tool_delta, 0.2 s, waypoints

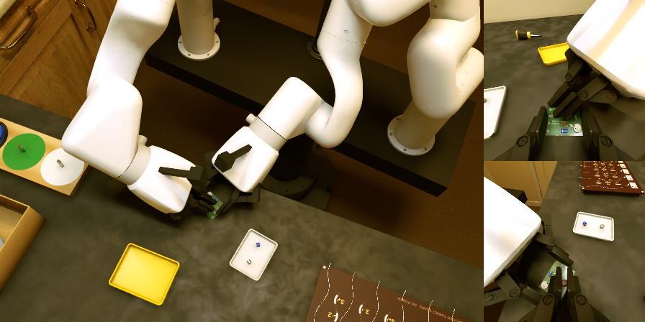R -65 773 292, 72 67 -19, -26 0 -97, 7. L -37 788 310, -62 49 -62, -71 0 71, 49. Camera 1712, 2 90 44, 100 -2 0

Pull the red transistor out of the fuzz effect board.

R503500497500500500493 L494500503500499500491
